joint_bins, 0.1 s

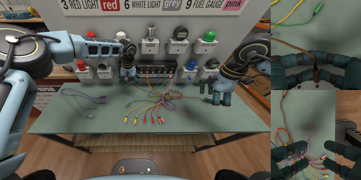R joints 115 80 -96 122 -76 103 48, 374 -321 174, -1 0 -100, -100 8 1, 26, tips 19 -21 109, 19 21 109, -19 21 109, -19 -21 109. L joints 117 8 -125 72 -56 71 138, 540 37 107, 4 0 -100, 6 100 0, 0, tips 19 3 109, 19 -7 109, -19 -11 108, -19 11 107. Torso joints 644. Base. Head 0 48. Camera 132 -2 502, 67 0 -75, 0 -100 0

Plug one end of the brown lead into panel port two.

128 128 128 128 128 128 128 58 128 128 128 128 128 128 128 128 128 128 128 128 127 127 128 125 129 130 126 0 128 128 128 128 128 128 128 128 128 128 128 128 128 128 128 128 128 128
